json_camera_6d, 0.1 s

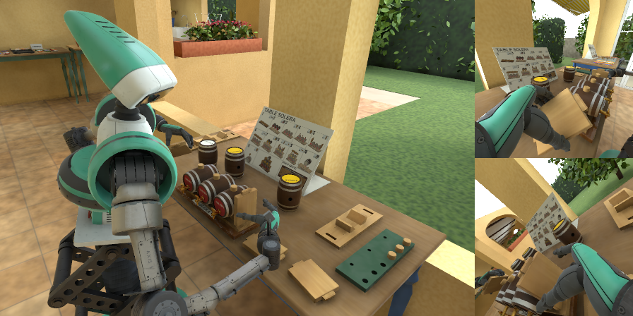R 53 172 1028, -61 -26 74, 79 -26 56, 96, tips 15 -12 123, 24 104 125, 6 106 126, -10 40 66, -22 40 59. L -258 -45 1362, 26 93 -27, -96 27 1, 85, tips 14 7 124, 21 -93 125, 4 -94 125, -13 -94 121, -28 -89 109. Base. Camera 712, 2 -90 -44
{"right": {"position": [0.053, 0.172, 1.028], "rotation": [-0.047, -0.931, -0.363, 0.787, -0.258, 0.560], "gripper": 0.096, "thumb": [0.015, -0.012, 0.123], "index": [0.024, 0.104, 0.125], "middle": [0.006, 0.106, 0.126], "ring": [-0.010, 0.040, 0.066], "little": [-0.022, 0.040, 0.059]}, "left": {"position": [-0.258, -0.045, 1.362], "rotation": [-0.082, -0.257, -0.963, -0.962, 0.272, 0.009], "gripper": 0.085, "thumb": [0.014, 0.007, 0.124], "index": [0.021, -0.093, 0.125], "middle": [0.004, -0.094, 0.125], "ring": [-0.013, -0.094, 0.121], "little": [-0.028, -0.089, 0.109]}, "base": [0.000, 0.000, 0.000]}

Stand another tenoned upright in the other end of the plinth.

{"right": {"position": [0.053, 0.171, 1.028], "rotation": [-0.048, -0.930, -0.363, 0.787, -0.259, 0.559], "gripper": 0.096, "thumb": [0.015, -0.012, 0.123], "index": [0.024, 0.106, 0.125], "middle": [0.006, 0.105, 0.126], "ring": [-0.010, 0.040, 0.065], "little": [-0.022, 0.040, 0.059]}, "left": {"position": [-0.245, -0.043, 1.345], "rotation": [-0.020, -0.381, -0.924, -0.943, 0.315, -0.110], "gripper": 0.071, "thumb": [0.014, -0.025, 0.127], "index": [0.021, -0.076, 0.126], "middle": [0.004, -0.082, 0.125], "ring": [-0.012, -0.089, 0.122], "little": [-0.027, -0.089, 0.109]}, "base": [0.000, 0.000, 0.000]}
